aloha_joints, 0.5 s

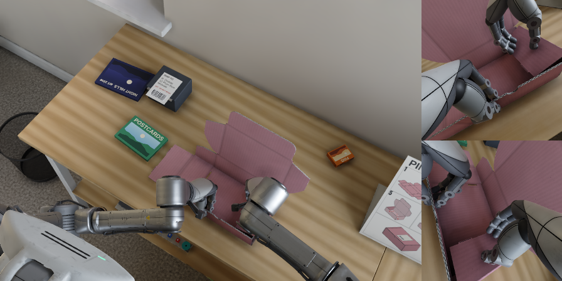R joints 51 49 -74 117 43 -67 45, 558 -123 79, -16 -18 -97, 78 59 -24, 36, tips 14 23 135, 25 76 136, 6 75 135, -11 77 132. L joints 18 15 -51 117 5 -89 60, 491 -5 52, -13 -20 -97, -99 9 12, 0, tips 16 -35 133, 24 -48 133, 6 -48 131, -12 -48 130. Torso joints 754. Base. Camera 57 -236 1323, 44 24 -87, 52 -86 3
[0.317, 0.257, -0.887, 2.042, 0.082, -1.550, 1.050, 0.00, 0.016, -0.035, 0.133, 0.024, -0.048, 0.133, 0.006, -0.048, 0.131, -0.012, -0.048, 0.130, 0.896, 0.852, -1.288, 2.042, 0.758, -1.162, 0.785, 0.35, 0.014, 0.023, 0.135, 0.025, 0.076, 0.136, 0.006, 0.075, 0.135, -0.011, 0.077, 0.132, 0.754, 0.000, 0.000, 0.000]

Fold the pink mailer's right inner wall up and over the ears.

[0.310, 0.259, -0.893, 2.024, 0.079, -1.531, 1.049, 0.00, 0.021, -0.075, 0.114, 0.018, -0.028, 0.121, 0.005, -0.044, 0.128, -0.011, -0.045, 0.128, 0.956, 0.860, -1.303, 2.006, 0.917, -1.157, 0.645, 0.44, 0.013, 0.019, 0.135, 0.025, 0.082, 0.136, 0.006, 0.083, 0.135, -0.011, 0.084, 0.131, 0.753, 0.000, 0.000, 0.001]
